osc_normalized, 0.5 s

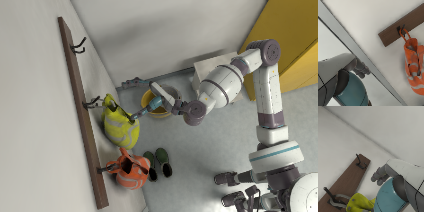R 619 -549 1679, 100 1 0, 1 -100 0, 114, tips 21 -9 153, 30 125 154, 6 125 155. L 504 -71 1819, 0 0 -100, -100 0 0, 119, tips 21 14 152, 30 -130 154, 6 -130 154. Camera 581 -221 2662, -6 -27 -96, -96 28 -2

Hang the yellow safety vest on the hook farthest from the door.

[0.198, -0.002, 0.007, 0.000, 0.000, 0.000, -0.71, 0.000, 0.043, 0.001, 0.000, -0.038, 0.000, 0.000, -0.029, 0.000, 0.000, 0.000, 0.000, 0.000, 0.000, 0.000, -1.00, 0.000, 0.000, 0.000, 0.000, 0.000, 0.000, 0.000, 0.000, 0.000]
